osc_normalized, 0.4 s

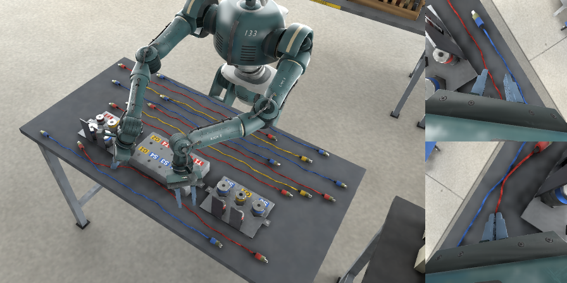R 676 -162 15, 30 -30 -90, -71 -71 0, 3. L 674 172 57, 30 31 -90, 71 -71 -1, 36. Base. Camera 1171 571 1069, -57 -35 -74, -55 83 3

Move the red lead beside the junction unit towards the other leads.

[0.002, -0.067, 0.203, -0.015, -0.019, -0.011, 1.00, 0.000, 0.000, 0.000, 0.000, 0.000, 0.000, 0.35, 0.000, 0.000, 0.000]
